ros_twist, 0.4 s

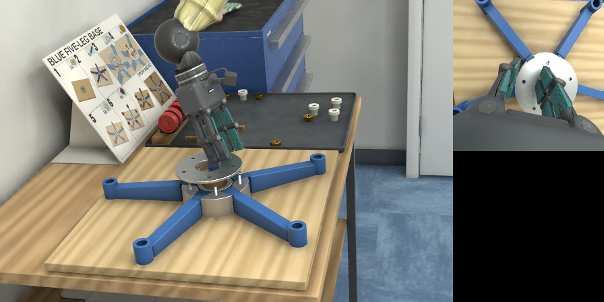R 723 -117 113, -34 15 -93, 40 92 1, 40. Base. Camera 481 1058 657, 18 -89 -42, -98 -15 -10

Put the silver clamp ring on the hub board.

twist: {linear: {x: -0.021, y: 0.016, z: -0.017}, angular: {x: 0.02, y: -0.01, z: 0.02}}
gripper: {position: 0.031}
cmd_vel: {linear: {x: 0.000, y: 0.000}, angular: {z: 0.000}}
